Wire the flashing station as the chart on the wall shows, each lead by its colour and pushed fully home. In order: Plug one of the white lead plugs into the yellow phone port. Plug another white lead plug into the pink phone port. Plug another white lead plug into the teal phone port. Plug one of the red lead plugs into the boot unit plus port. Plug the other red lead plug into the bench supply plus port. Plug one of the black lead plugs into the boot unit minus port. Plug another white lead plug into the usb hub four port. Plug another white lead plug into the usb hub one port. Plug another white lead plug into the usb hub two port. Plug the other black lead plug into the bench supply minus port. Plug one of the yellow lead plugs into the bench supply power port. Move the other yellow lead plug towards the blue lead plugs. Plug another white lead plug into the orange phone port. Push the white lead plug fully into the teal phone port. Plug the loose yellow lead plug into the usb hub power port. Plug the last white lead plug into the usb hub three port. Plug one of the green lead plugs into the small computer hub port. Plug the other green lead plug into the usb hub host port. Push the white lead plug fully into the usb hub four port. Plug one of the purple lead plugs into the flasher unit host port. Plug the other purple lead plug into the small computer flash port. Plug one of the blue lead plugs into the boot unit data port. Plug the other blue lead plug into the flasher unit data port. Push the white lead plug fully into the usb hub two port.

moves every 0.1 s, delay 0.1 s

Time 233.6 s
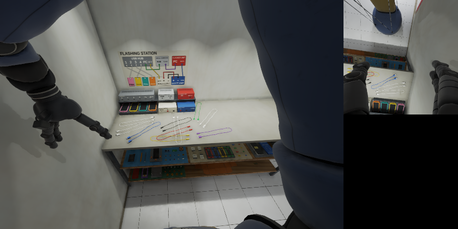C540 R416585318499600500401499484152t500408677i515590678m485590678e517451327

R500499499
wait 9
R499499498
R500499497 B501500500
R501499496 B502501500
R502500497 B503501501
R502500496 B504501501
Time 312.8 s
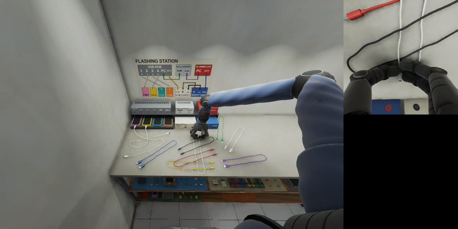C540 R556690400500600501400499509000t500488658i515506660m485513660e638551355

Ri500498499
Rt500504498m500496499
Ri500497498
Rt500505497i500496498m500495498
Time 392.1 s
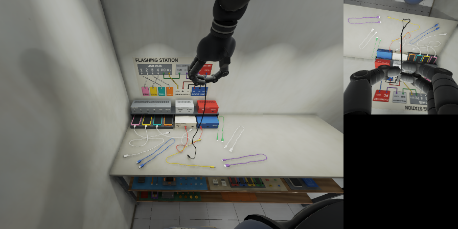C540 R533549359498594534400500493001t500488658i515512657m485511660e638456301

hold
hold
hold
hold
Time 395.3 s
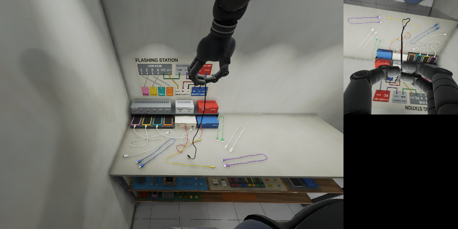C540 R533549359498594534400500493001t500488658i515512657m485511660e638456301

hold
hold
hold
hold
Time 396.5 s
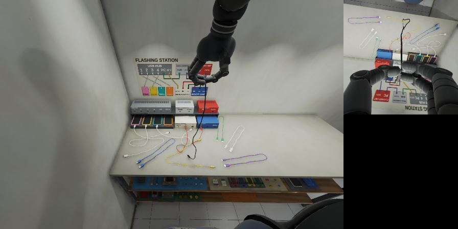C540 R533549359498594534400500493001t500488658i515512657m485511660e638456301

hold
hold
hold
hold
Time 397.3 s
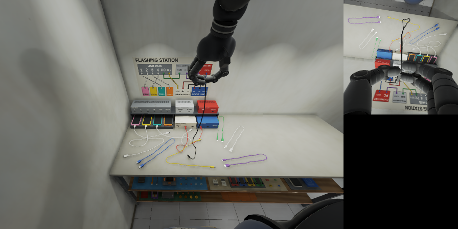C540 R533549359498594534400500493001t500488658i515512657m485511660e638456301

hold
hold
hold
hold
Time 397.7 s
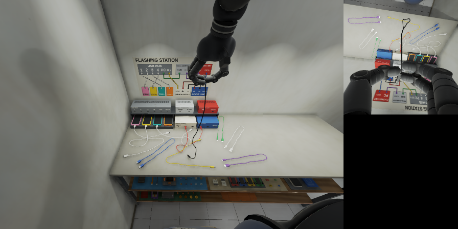C540 R533549359498594534400500493001t500488658i515512657m485511660e638456301

hold
hold
hold
hold
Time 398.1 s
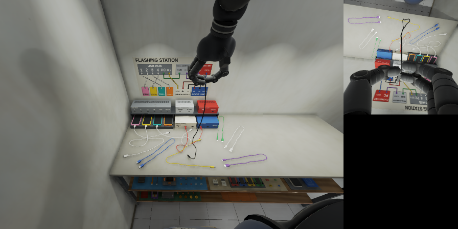C540 R533549359498594534400500493001t500488658i515512657m485511660e638456301

hold
hold
hold
hold
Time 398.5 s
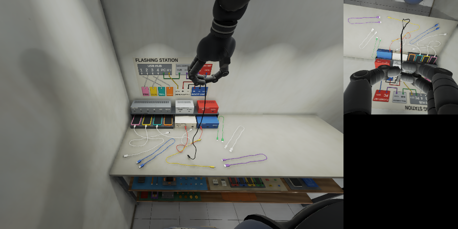C540 R533549359498594534400500493001t500488658i515512657m485511660e638456301

hold
hold
hold
hold
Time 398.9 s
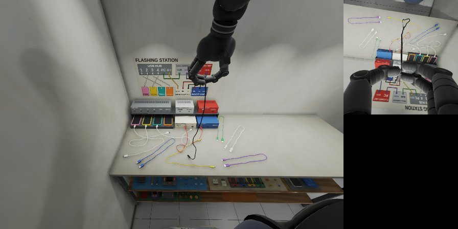C540 R533549359498594534400500493001t500488658i515512657m485511660e638456301

hold
hold
hold
hold
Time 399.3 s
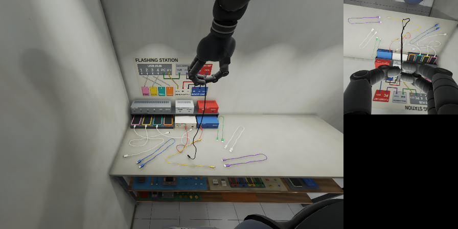C540 R533549359498594534400500493001t500488658i515512657m485511660e638456301

hold
hold
hold
hold
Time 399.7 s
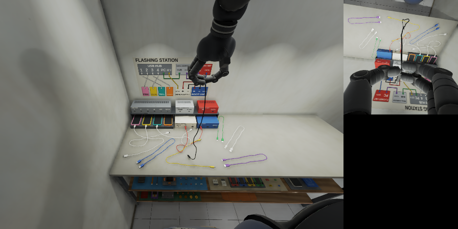C540 R533549359498594534400500493001t500488658i515512657m485511660e638456301

hold
hold
hold
hold
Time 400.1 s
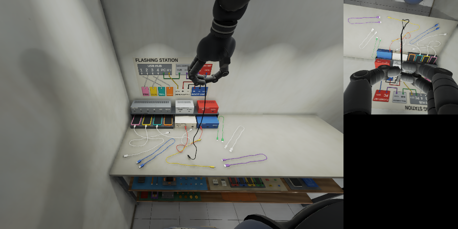C540 R533549359498594534400500493001t500488658i515512657m485511660e638456301

hold
hold
hold
hold
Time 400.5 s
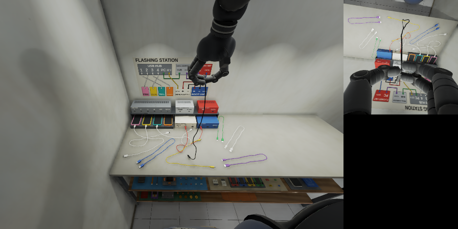C540 R533549359498594534400500493001t500488658i515512657m485511660e638456301

hold
hold
R505506499498500500500
R513515498496501500500
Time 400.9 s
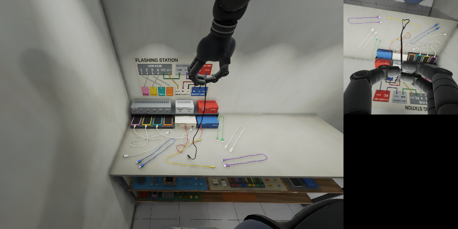C540 R533549359498594534400500493001t500488658i515512657m485511660e638456301

R522524499494501500500e521523504
R529531499492501500500e525528504
R534538498490502499500e528532506
R537542498489502499500e528536507
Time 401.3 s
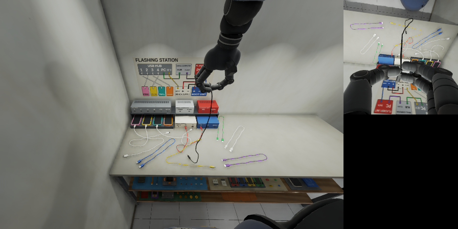C540 R543559359498597526400500495001t500488658i515512657m485511660e646465303

R537543498489501499500e528538506
R537544499489502499500e526538505
R533547502490502499500e521536508
R528550506492501499500e517534511
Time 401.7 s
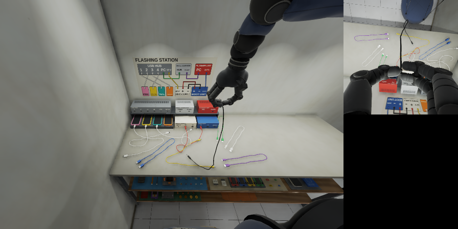C540 R559579359499600509400499497001t500488658i515512657m485511660e657480306

R520553512496501499500e511531514
R512555516498500499500e506529518
R507555518e502527520
R505555520e500526521
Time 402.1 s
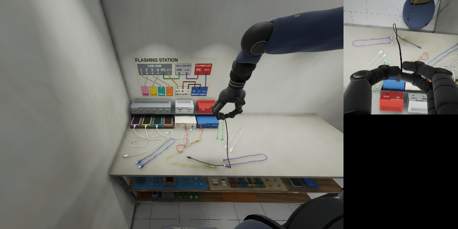C540 R569603364500600499400500498001t500488658i515512657m485511660e661493313

R505554520e499526520
R505553522e498526520
R505553525502499500500e496526521
R505551528502498501500e494525521
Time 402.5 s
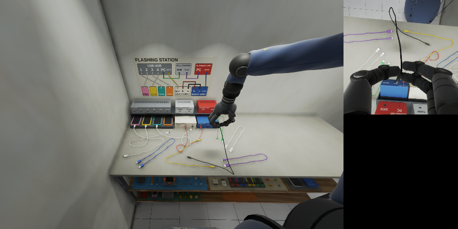C540 R572628373501600498400500498001t500488658i515512657m485510660e659503323

R505549532502497501500e492524522
R505547535502496500500e489524524
R506546536502496500500e486522524
R506545536502495500500
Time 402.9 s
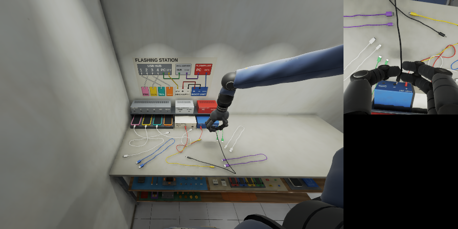C540 R575652387500600498400500494001t500488658i515512657m485510660e653513334

R505543534503494500500
R504540530504494501500
R504533524504494501500e497529511
R503525519504495500500e505536505
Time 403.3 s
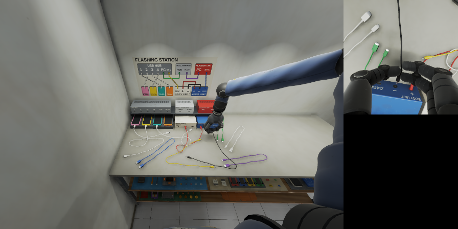C540 R579672401500600499401500486000t500488658i515512657m485510660e647523344

R501517513503496500500e506531502
R500511508e504521501
R498504504502499500500
hold
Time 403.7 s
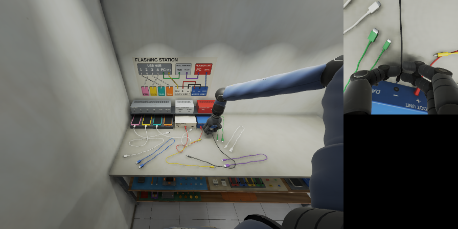C540 R580681407500600502402501480000t500488658i515512657m485510660e647534346

hold
hold
hold
hold
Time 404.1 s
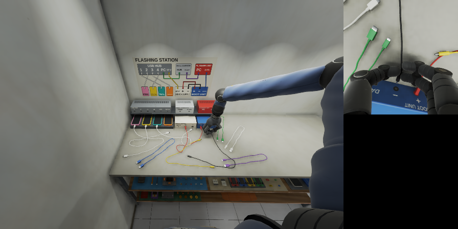C540 R580682408500600503402501480000t500488658i515512657m485510660e648535346

hold
R498497499
hold
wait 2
R499499502502497500500e502507499
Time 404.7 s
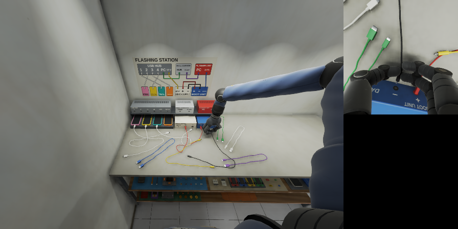C540 R580681408500600503402501480000t500488658i515512657m485510660e648535346

R498500506504496500500e504511498
R498500505503497500500e506512497
R499500504e502512500
R499502503e502512500
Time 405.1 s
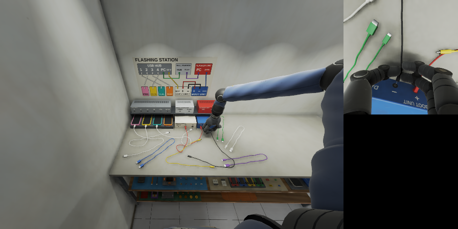C540 R579682410500600507403502476000t500488658i515512657m485510660e649538345

R499501503e503512499
hold
hold
R499498499
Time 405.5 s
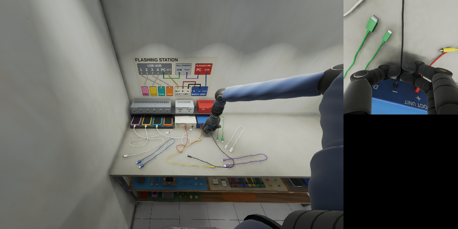C540 R580683411500600507403502475000t500488658i515512657m485510660e650541345

hold
hold
R499499501
R499500503e503510499
R499500503e503515499
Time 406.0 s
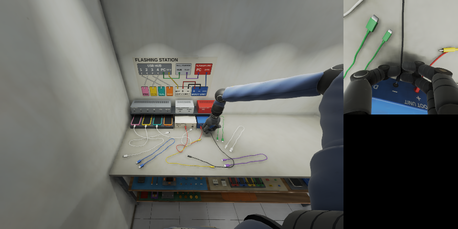C540 R580683412500600507403502475000t500488658i515512657m485510660e650541345

R500501501e501512500
R499501501
R499499501
R499498502
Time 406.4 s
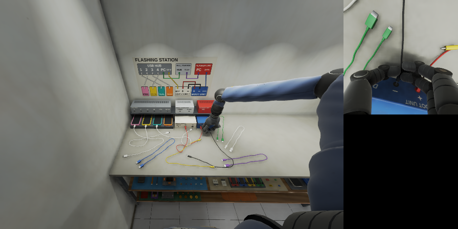C540 R579684413500600507403502475000t500488658i515512657m485510660e650545345

R499498502
hold
hold
R499499500
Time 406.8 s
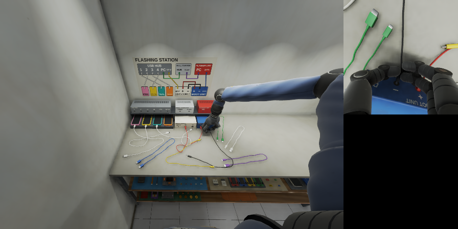C540 R580684414500600507403502475000t500488658i515512657m485510660e650545345

R499498501
R499498503
R499498504
R499498505
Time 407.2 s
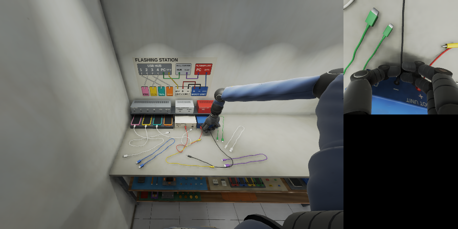C540 R580684415500600507403502475000t500488658i515512657m485510660e650545346

R499498504
R499498505
R499498506
R499498507
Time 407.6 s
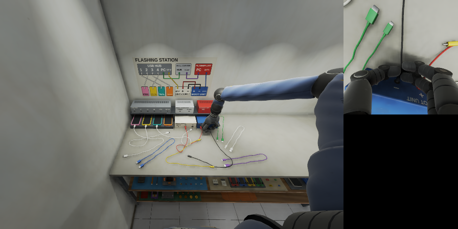C540 R580684416500600507403502475000t500488658i515512657m485510660e649546346

R499498507
R499498507
hold
R499497505
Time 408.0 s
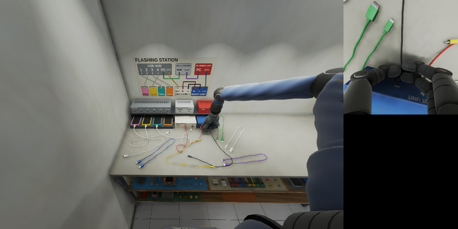C540 R580684417500600507403502475000t500488658i515512657m485511660e648546347

hold
hold
R499497502
R499497501t500508495i500497500m500489496
Rt500504496i500500501m500494497
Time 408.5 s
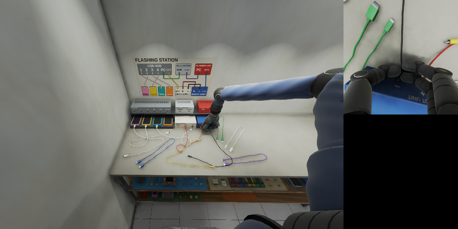C540 R580684417500600507403502475000t500488658i515512657m485511660e649546347

R499497501t500497499i500504502m500502499
Rt500492501i500507502m500508500
Rt500491501i500507502m500509500
Ri500505501
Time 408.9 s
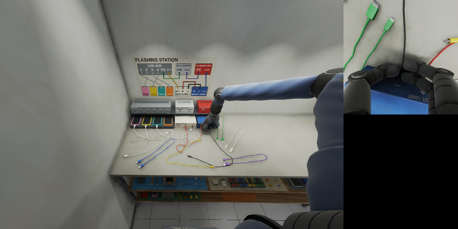C540 R580684417500600507403502475009t500483658i515516659m485515660e649546346

Rt500498500m500503500
Ri500501500
hold
hold
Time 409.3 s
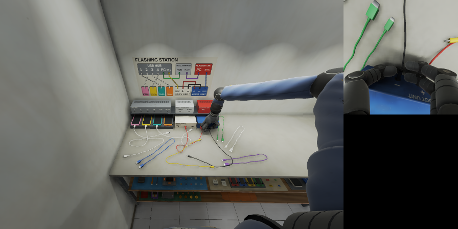C540 R580684417500600507403502475017t500479659i515520660m485519660e649546346

hold
R499487495
R499476490
R497471478500501500500e513488487
R491474469500503501500e511489488
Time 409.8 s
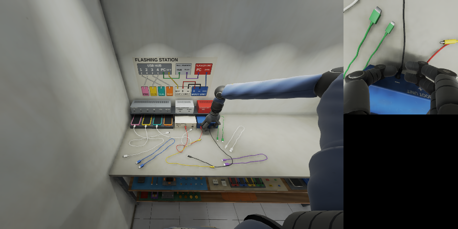C540 R580679415500600507403502475017t500480659i515519660m485519660e651544344

R473481474499510501500
R454489486498517501500t500496500i500504500m500504500
R444496495498521501500t500494500i500505500m500505500
R442497500498522502500t500495500e466503529
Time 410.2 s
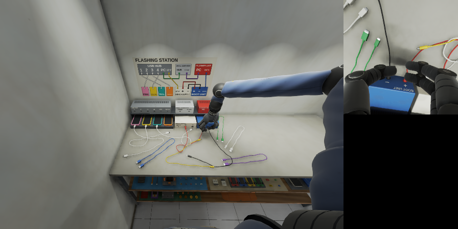C540 R568671406499600507401500490019t500479659i515520660m485520660e649541346

R443497500498521503500e464502528
R444495500499521503500e464504526
R444496500499521502500e464508525
R444497501500521502500e462508524
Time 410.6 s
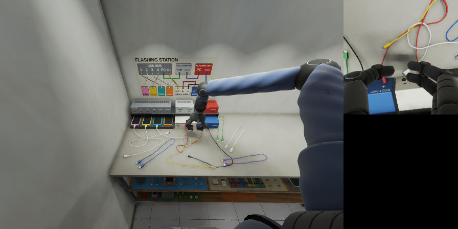C540 R544670406498600505403497523028t500474659i515524660m485524660e634541357

R444497501500521503500e461507522
R443496501500521503500e462508520
R444497500500521503500e460510519
R444499500501521503500e461511517
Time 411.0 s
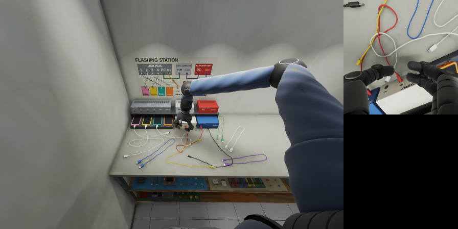C540 R519669407497600505415495553028t500474659i515524660m485524660e616544368

R447503500501520502500e461513516
R452509500501518502500e462516514
R461513501501515502500
R470516500501511502500
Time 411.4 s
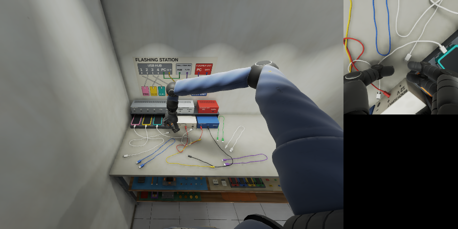C540 R497671407496600507436492576028t500474659i515524660m485524660e597548375

R480514499501508501500
R487511498501505501500
R493505499
hold
